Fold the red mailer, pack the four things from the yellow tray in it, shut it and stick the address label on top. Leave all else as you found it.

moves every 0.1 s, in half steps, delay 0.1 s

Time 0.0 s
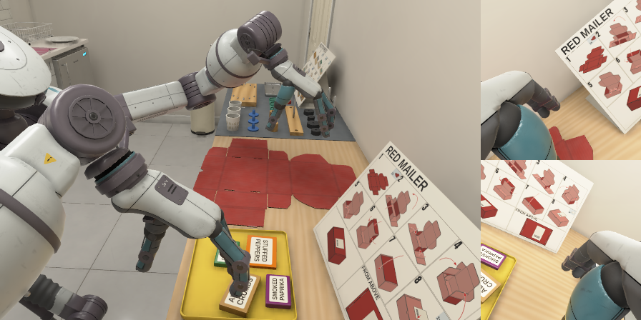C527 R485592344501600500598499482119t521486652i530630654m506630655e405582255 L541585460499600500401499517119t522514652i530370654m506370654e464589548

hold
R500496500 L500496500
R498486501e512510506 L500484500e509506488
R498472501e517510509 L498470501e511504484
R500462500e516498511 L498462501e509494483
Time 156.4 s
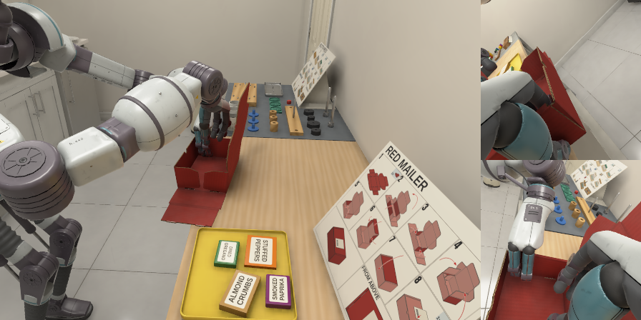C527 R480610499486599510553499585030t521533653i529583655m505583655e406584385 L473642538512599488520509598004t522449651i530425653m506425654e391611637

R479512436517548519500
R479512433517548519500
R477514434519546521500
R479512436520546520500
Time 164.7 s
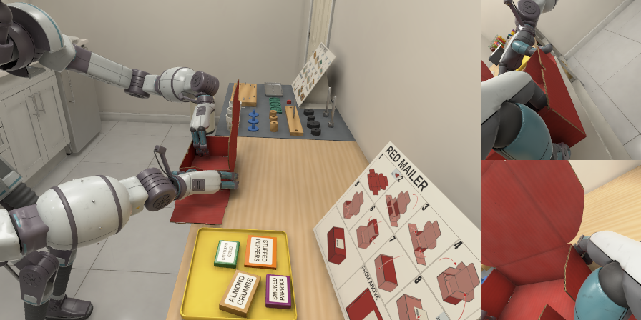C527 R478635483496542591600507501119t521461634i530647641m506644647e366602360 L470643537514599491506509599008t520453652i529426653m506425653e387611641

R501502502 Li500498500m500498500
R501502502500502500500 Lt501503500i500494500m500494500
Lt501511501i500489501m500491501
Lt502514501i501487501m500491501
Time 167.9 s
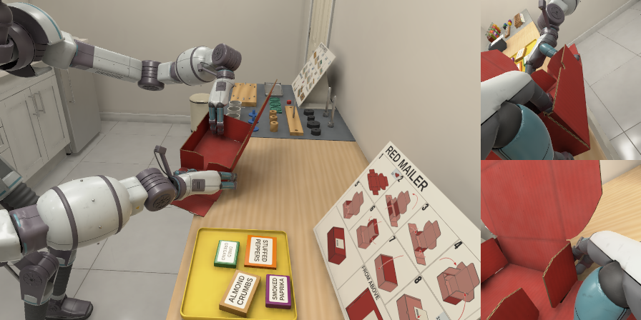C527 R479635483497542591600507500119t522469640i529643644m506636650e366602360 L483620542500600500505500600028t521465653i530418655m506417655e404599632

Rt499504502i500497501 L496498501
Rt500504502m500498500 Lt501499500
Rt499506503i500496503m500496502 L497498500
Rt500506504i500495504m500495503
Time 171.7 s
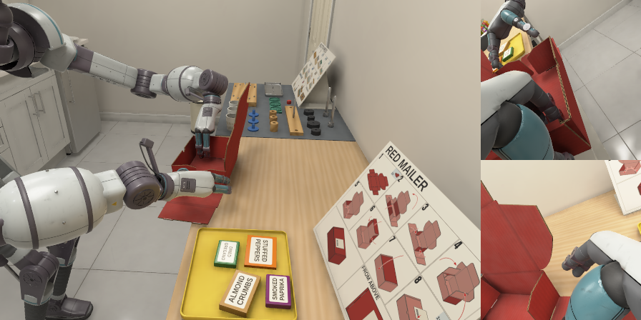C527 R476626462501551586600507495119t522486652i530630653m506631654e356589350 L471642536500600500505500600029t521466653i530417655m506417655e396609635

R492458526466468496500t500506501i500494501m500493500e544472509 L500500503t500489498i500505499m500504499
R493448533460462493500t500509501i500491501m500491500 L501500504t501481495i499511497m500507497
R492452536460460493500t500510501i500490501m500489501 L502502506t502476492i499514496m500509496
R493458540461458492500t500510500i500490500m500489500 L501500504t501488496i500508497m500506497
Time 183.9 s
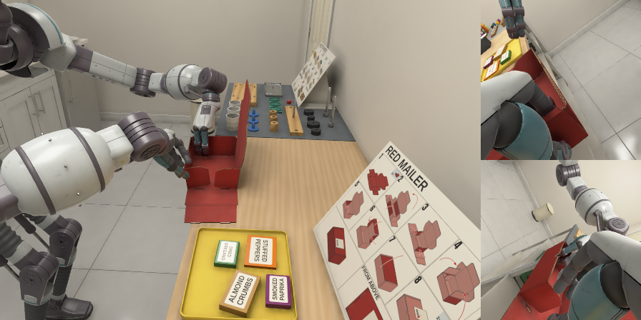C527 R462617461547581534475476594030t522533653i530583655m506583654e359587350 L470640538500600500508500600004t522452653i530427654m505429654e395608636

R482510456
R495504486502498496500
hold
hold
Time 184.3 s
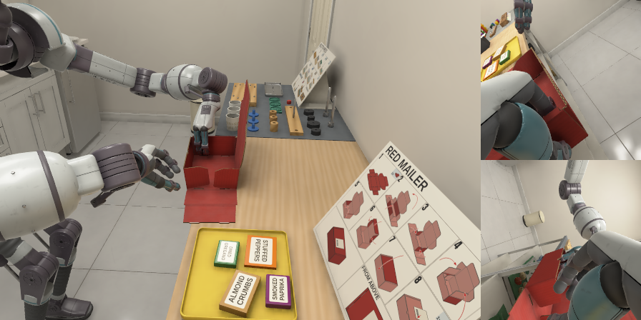C527 R458619451556571543466472590030t522533653i530583655m506583654e346584345 L470640538500600500508500600004t521452653i530427654m505429654e395608636

L500500500500504500500
L499500498500506500500
L499500498500508500500
L500500500500510500500
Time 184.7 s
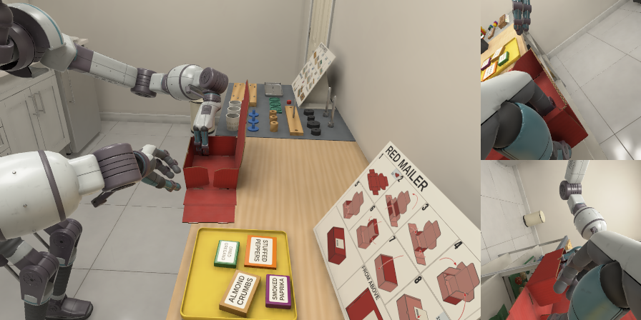C527 R458619451555572543466473590030t522533653i530583655m506583654e346584345 L470640538500600500511500599004t522452653i530427655m505429654e395608635

L501500502500510500500
L500500500500508500500e506492498
hold
hold
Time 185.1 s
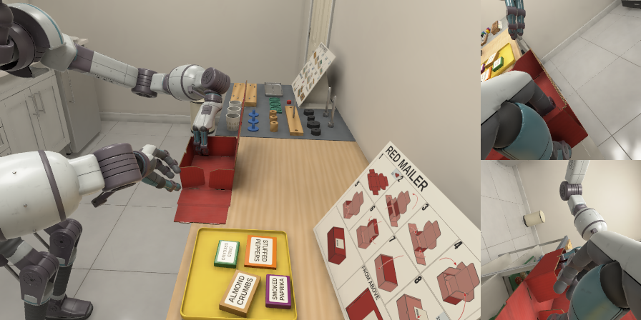C527 R458619451555572542466473590030t522533653i530583655m506583654e346584345 L470640538500600500517500599004t522452653i530427655m505429654e397607635

hold
L500500500502496499500t501489496i500508497m501504498
L499500498500492500500t501500500i500501500m500501500
R500500500 L499500498500490500500t500501500i500499500m500499500
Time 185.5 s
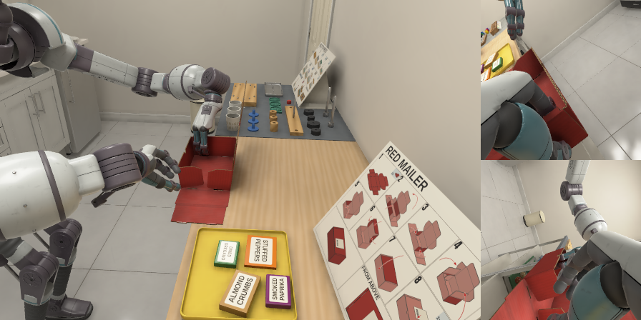C527 R458619451555572543466473590030t522533653i530583655m506583654e346584345 L470640538500600500516500599004t521452653i530427654m506429654e397607635

R500502500502500499500 L499498498500488500500
R494514495502502493500 L499498498500488500500t500500499i500498500m500499500
R484526489505506486500 L500496497500488500500m500499500
R478532484507508480500e452488487 L505484496t500504500i500495500m500496500
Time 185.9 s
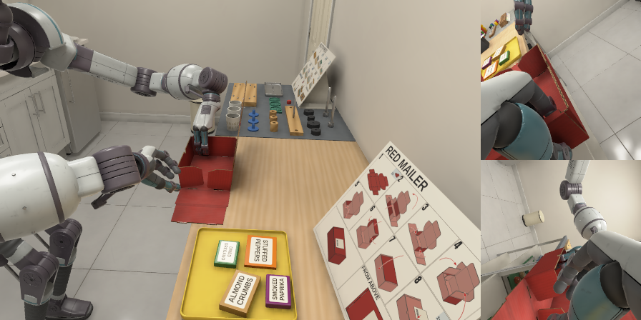C527 R458620451557570543466473590030t522533653i530583655m506583654e345584345 L470640537500600500508500600008t521455653i530426655m506427655e395607636

R477536483507508477500e448484485 L512472499t500510500i500492500m500491499
R478538484509508478500e449496489 L514466499t500514500i500491500m500489499
R478540484509508478500 L517466499500498500500t500510500i500494500m500493500
R478538484507508477500 L518464501t500504500i500498500m500498501
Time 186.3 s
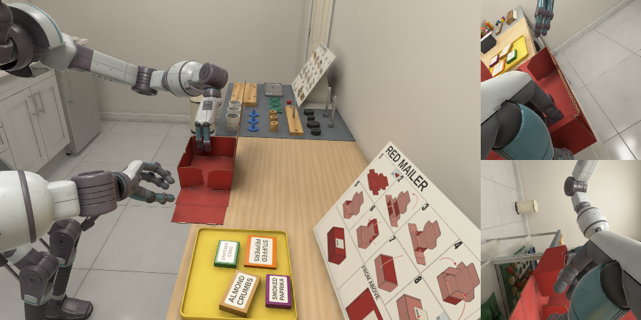C527 R454627448570558543467472590030t522533653i530583655m506583654e334583342 L471635537500600500505500600025t521463653i530418655m506419654e397606636

R479536486507508480500 L516462501i500501500
R480534487507508480500 L516462501
R481534489507508480500 L518462501
R481538489507508480500 L518464501
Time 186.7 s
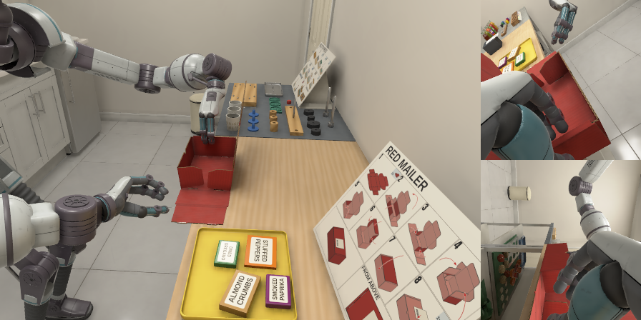C527 R450634444580543541469472591030t522533653i530583655m506583654e323588342 L475627537500600500504500600031t521467653i530417655m505417655e400602634

R486548488505508481500 L520470510
R487558490505506481500e440602546 L521482524
R491564492505506484500e434624566 L520490530
R496566495503506490500e450612569 L512508519
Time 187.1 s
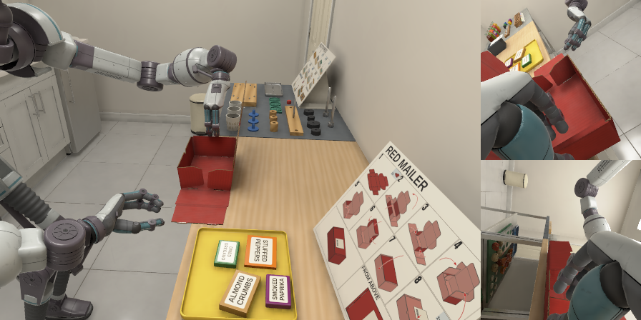C527 R447644441588529538469472591030t522533653i530583655m506583654e311604348 L480621540500600500504500600030t521467653i530417655m505417655e403599633

R504558499e474584558 L505522506
R506534501 L503530500
L502528499
R502502499 L501526502
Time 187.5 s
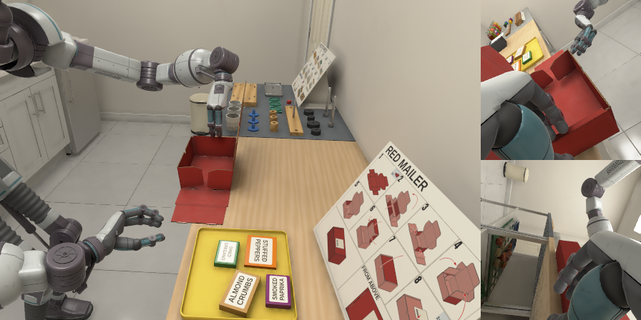C527 R447655440590524536470473592030t522533653i530583655m506583654e304623360 L481623542500600500504500600029t521467653i530418654m506418654e403600633

Li500498501m500498501
Lm500497501
Li500497501m500496501
hold
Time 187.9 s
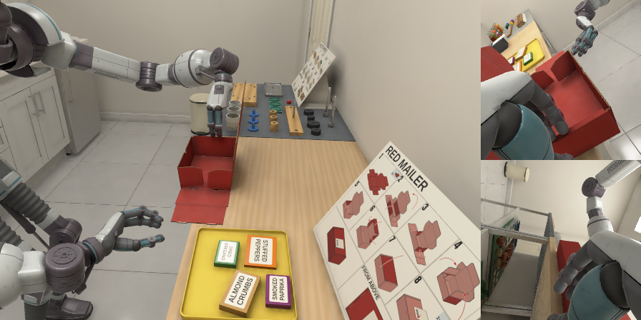C527 R446655440590525536471473592030t522533653i530583655m506583654e304622360 L481623542500600498504502600029t521467653i530419654m506419654e402600633

Li500497501m500496502
R506500501 Li500497501
hold
Lm501496502
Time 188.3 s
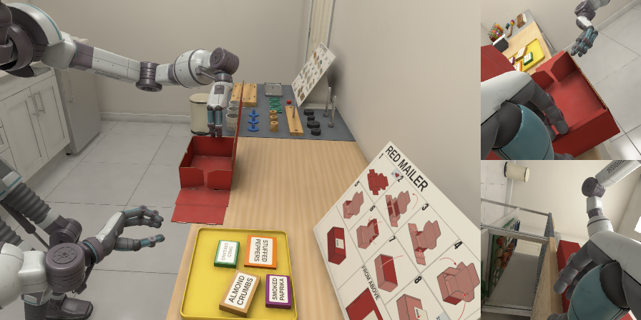C527 R447655440590525536471473592030t522533653i530583655m506583654e304622360 L481623542500600498504502600030t521467653i530418654m506418653e402601633

Li499497501
Lm500496502
Li499496502m500496503
R526502501e514518512
R557502499e536542530 Lm500496503
R576500497e549554541
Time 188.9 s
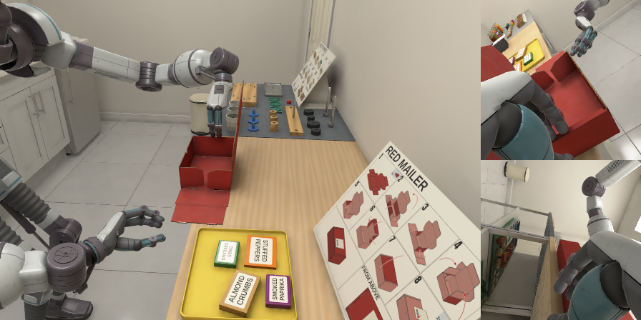C527 R448655440590525536471473592030t522533653i530583655m506583654e305624361 L481623542501600498504502600030t521467653i530417655m506417654e402601633

R579498498e552554545 Lm500496502
R560480499500502500500e538542536 Li500496500
R530452500e518520517
R511436501
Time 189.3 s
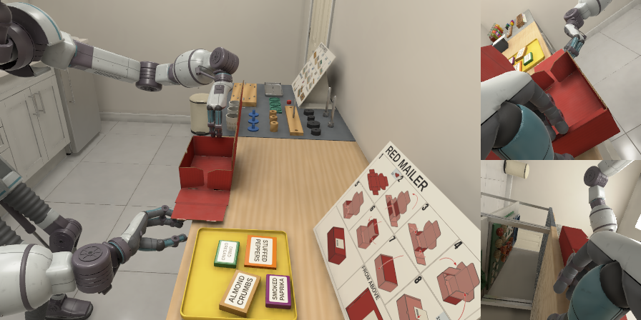C527 R463653440590524536471472592030t522533653i530583655m506583654e315635370 L481623542500600498504502600030t521467653i530417655m506417654e402600633

R508430507500500503500 Lm499493504
R514430512499500506500 Li500502499m499490505
R523434517497498512500m499500500e546438452 Li500503499m499487506
R528434524495498519500e567414439 Lm499485507
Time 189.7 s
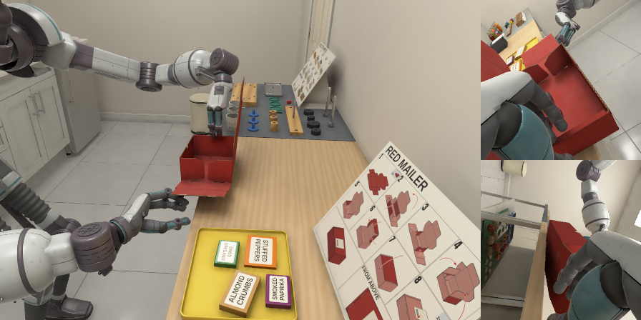C527 R465639441590526536472473592030t522533653i530583655m506583654e319631366 L481624542501600499504501600028t521467653i530414655m506424651e402601634

R526434531492498529500e575404440 Lm499483507
R518442537491502534500e573416457 Lm499482507
R510444543490504533500e566436474 Li500501500m499482505
R505452549488506534500e565464493 Lm499482505
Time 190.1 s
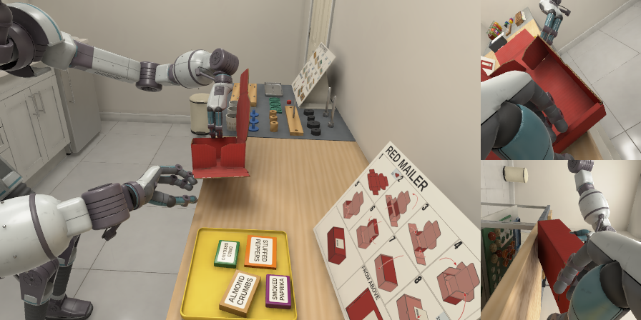C527 R470625448582545534477473593030t522533653i530583655m505583654e334612354 L481624542501600499503500600029t521467653i530415655m506421653e402601634

R505456552488510534500m501501500e570480506 Li500504500m499481505
R505464552488510534500e578482513 Li500506500
R503474553486510534500e584484521 Li501507499
R504478555484512532500m500501501 Li501508499
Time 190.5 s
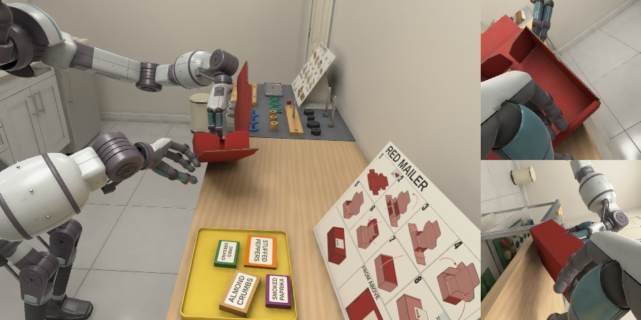C527 R470616459570567524489477597030t522533653i530583655m506583654e349606355 L481625542501600500503500600033t521467653i529412656m505416655e402601634

R505478556483512531500 Lm501508498
R502484542488510524500m499500500 Lm501513496
Rm500499500 Li500500499m501512496
R500500503500500503500 Li499499500m500506498
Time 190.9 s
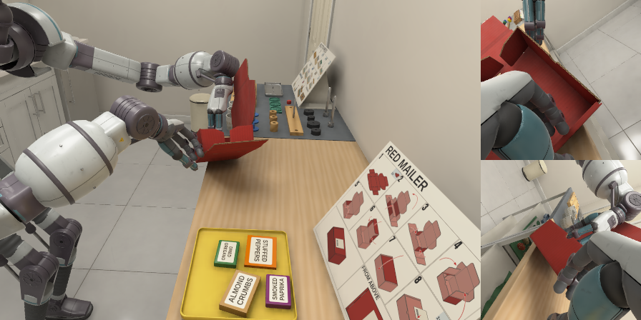C527 R470613469556582510501487599030t522533653i530583655m506584655e367604362 L481626542500600500504500600032t521467653i530420655m506411657e402601633

hold
R500500500500500500500 Li499498500
hold
Li500498500
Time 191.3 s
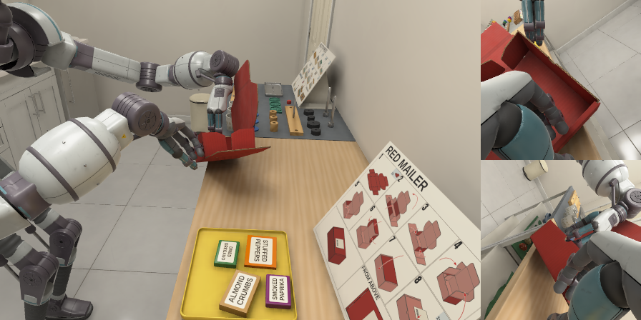C527 R470613469555583509502488599030t522533653i530583655m506583655e368604362 L481626542500600500504500600030t521467653i529418654m506416655e402601633

R485502497
R460502488
R443502475502496499500
R439502463504492499500 Li501499500
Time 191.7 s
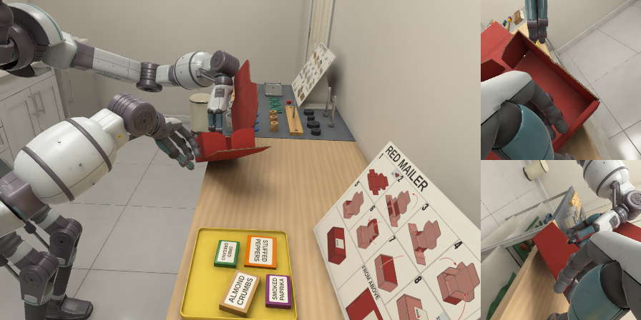C527 R466613468555583509502488599030t522533653i530583655m506583655e365603360 L481626542500600500504500600031t521467653i529417654m506416655e402601633

R443506448506486498500 L499500496
R448510432508480497500 L503498490
R466508443508482497500 L505498486i500500501
R488504471 L505496486
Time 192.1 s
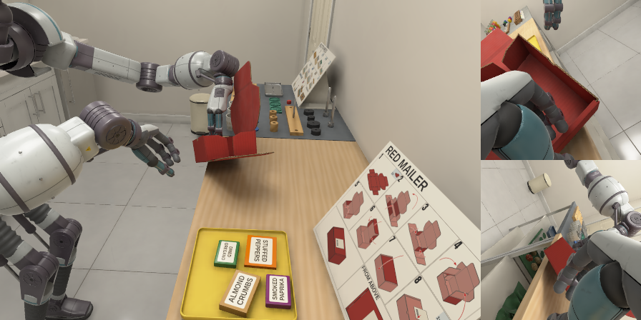C527 R454614458555581518492484598030t522533653i530583655m506583655e347595349 L481626541500600500504500600031t521467653i530416654m506416655e402601633

L504498489
L504500489
L505500486i500501500
L503498485
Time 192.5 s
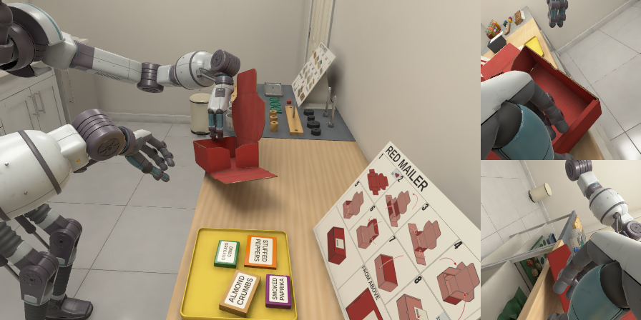C527 R452614455555581521488483598030t522533653i530583655m506583655e344593347 L482625538500600500504500600031t521467653i530416655m506416655e404601631

L503498485
L504500489i500501499
L504502492
L503502490
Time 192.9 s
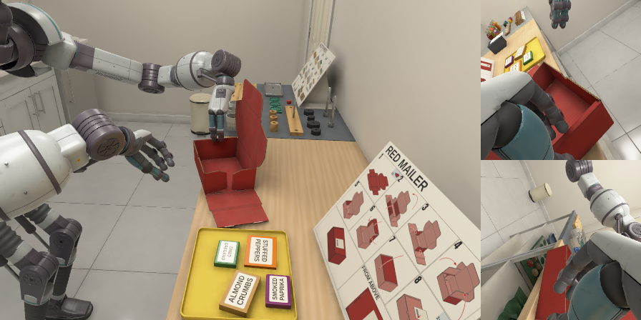C527 R452614454555581521488483598030t522533653i530583655m506583655e344593347 L483624535500600500504500600030t521467653i530417655m506416655e406601628

L503500490
L503500490i500499500
L503500490
L502500493
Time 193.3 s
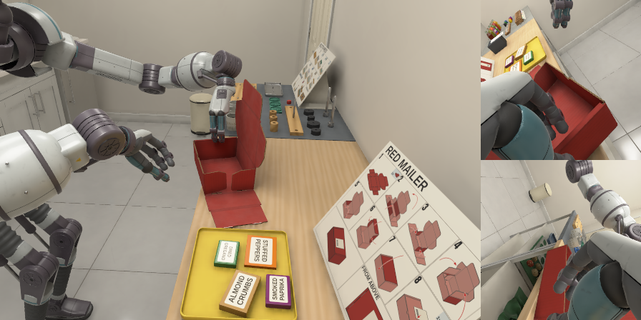C527 R452614455555581521488483598030t522533653i530583655m506583655e344593347 L484624533500600500504500600030t521467653i530417654m506416655e407601627

L501500494e503494500
L501500494
hold
hold
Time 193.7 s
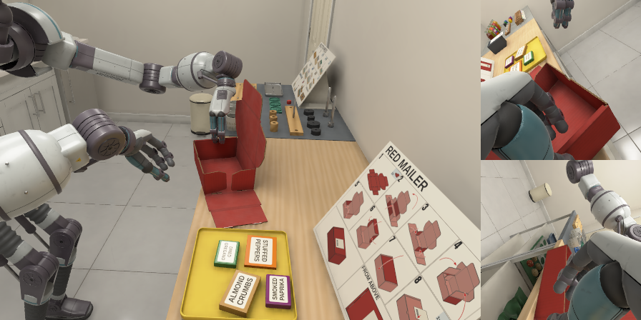C527 R452614455555581521488483598030t522533653i530583655m506583655e344593347 L484624532500600500504500600031t521467653i530417654m506416655e408600626

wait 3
R497500500
hold
R497500500
hold
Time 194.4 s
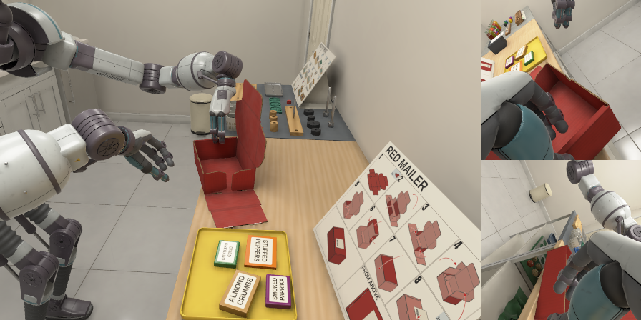C527 R452614454555581521488483598030t522533653i530583655m506583655e343593347 L484624532500600500504500600031t521467653i530417654m506416655e408600626

hold
L500502500500498500500
L497504500500488500500
L493508500500478500500
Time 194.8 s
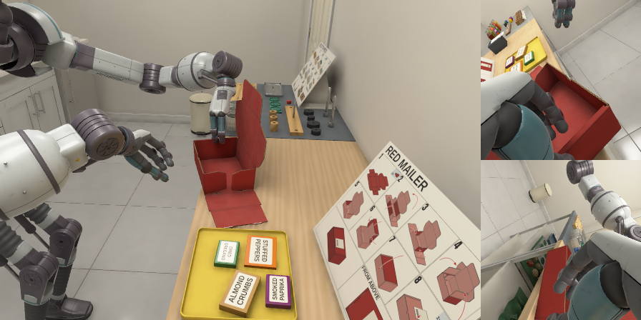C527 R452614454555581521488483598030t522533653i530583655m506583655e343593347 L484625532500600500503500600031t521467653i530417654m506416655e408601626

L491510502500474500500
L491510502499474498500
L494512502499474498500
L493518500498478501500
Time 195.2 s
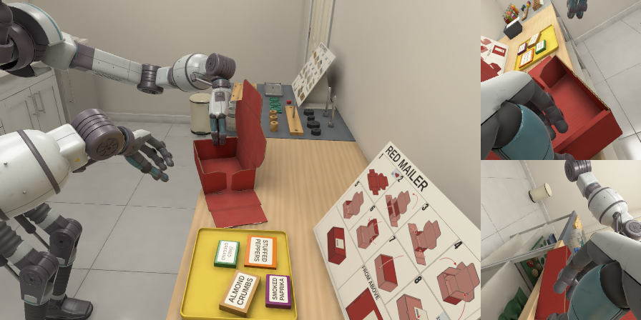C527 R452614454555581521488483598030t522533653i530583655m506583655e343593347 L483626532500600501485499599031t521467653i530417654m506416655e404602630

L494530499498486501500
L494540499
L494546499
L494542499
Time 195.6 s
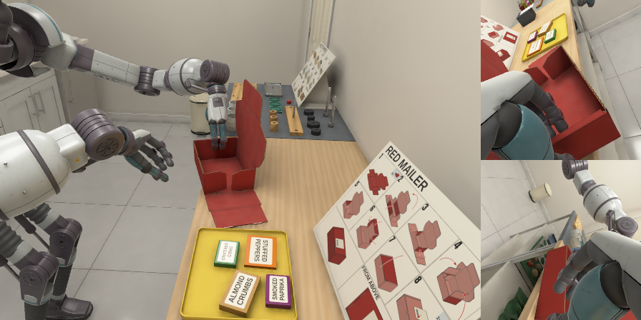C527 R452614454555581521488483598030t522533653i530583655m506583655e343593347 L481633532500600500474500597031t521467653i530417654m506416655e400606632

L497528500
hold
hold
hold
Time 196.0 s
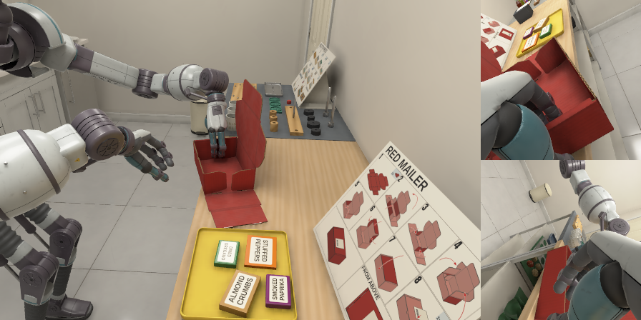C527 R452614454555581521488483598030t522533653i530583655m506583655e343593347 L481639532500600500474500597031t521467653i530417654m506416655e398608632

Lt500499500m500502500
Lt500496500i500504500m500505500
Lm500505500
Lt500496500m500505500
Lt500496500i500504500m500505500
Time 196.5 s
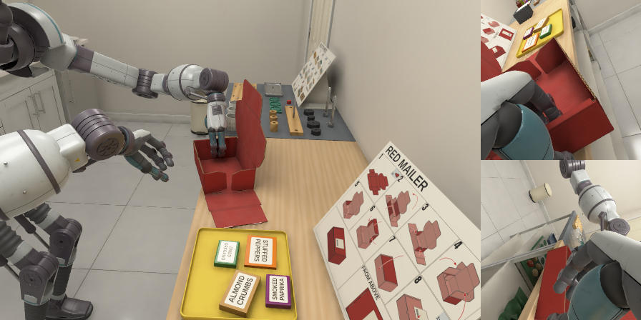C527 R452614454555581521488483598030t522533653i530583655m506583655e343593347 L481639532500600500474500597023t521464653i530420654m506421655e398608632

Li500504500m500505500
Lt500497500m500505500
Lt500496500i500504500m500505500
Li500504500m500505500
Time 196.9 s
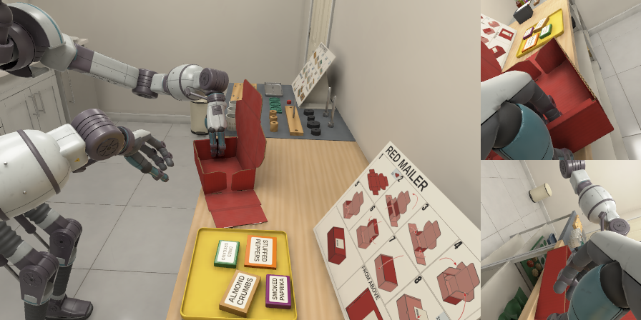C527 R452614454555581521488483598030t522533653i530583655m506583655e343593347 L481639532500600500474500597015t522460653i530424654m506427655e398608632

Lt500496500i500504500m500506500
Lt500496500i500504500m500500499
Lt500501500i500504500m500499499
Li500504500
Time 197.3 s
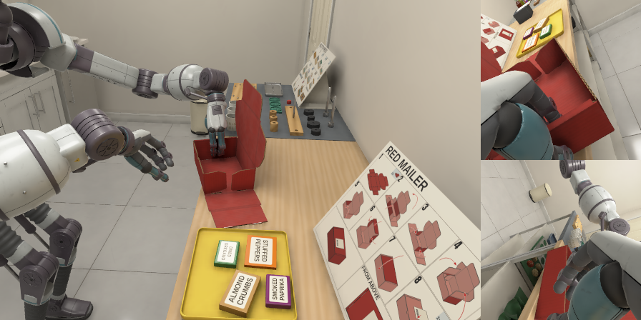C527 R452614454555581521488483598030t522533653i530583655m506583655e343593347 L481638532500600500474500597008t522457653i530429654m506429655e398608632

Lt500499500i499500500m500501500
Lt501489497i500505498m500504499
Lt502479494i500510496m501507498
Lt502474491i500515494m501508496
